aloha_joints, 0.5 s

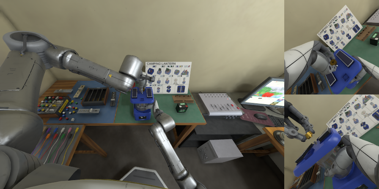R joints 2 2 -37 113 -3 -33 88, 562 76 165, 29 94 -20, 96 -29 0, 88, tips 10 0 134, 26 105 136, 8 104 136, -11 105 131. L joints 89 55 -90 135 49 -78 101, 561 70 282, 0 1 -100, -99 12 0, 18, tips 16 -34 134, 26 -69 135, 6 -67 135, -11 -46 60. Torso joints 781. Base. Head 8 46. Camera 135 12 679, 69 10 -72, 14 -99 0
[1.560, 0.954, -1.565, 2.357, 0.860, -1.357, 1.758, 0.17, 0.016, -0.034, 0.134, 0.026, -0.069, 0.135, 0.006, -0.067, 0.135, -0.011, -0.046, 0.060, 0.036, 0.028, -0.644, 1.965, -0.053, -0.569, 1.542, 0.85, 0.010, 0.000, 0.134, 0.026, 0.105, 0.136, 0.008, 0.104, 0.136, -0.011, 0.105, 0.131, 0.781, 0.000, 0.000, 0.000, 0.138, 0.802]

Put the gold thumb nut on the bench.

[1.541, 1.098, -1.555, 2.309, 0.985, -0.878, 1.063, 0.02, 0.016, -0.048, 0.130, 0.024, -0.060, 0.132, 0.006, -0.060, 0.133, -0.011, -0.046, 0.060, 0.036, 0.027, -0.644, 1.964, -0.055, -0.568, 1.542, 0.70, 0.005, 0.025, 0.134, 0.025, 0.097, 0.137, 0.008, 0.095, 0.136, -0.011, 0.100, 0.132, 0.781, 0.000, 0.000, 0.000, 0.138, 0.802]
